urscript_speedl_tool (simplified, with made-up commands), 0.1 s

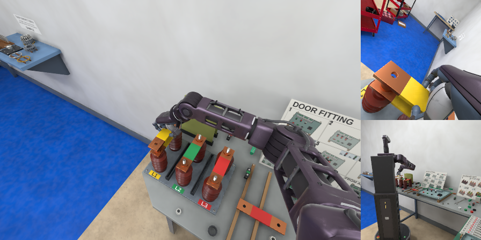R -58 538 400, -1 100 -6, -86 2 51, 22, tips 13 15 91, 14 62 92, 5 38 53, -9 36 47, -17 32 46. Base. Head -9 49. Camera 714, 0 75 66, 100 0 0

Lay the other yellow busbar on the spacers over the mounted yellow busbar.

speedl(in_tool([-0.004, -0.002, 0.010, 0.00, 0.00, 0.00]), a=5)
rq_move(233)
set_thumb([0.000, 0.000, 0.000])
set_index([0.000, 0.000, 0.000])
set_middle([0.000, 0.000, 0.000])
set_ring([0.000, 0.000, 0.000])
set_little([0.000, 0.000, 0.000])
set_base([0.000, 0.000, 0.00])
set_head([0.00, 0.00])
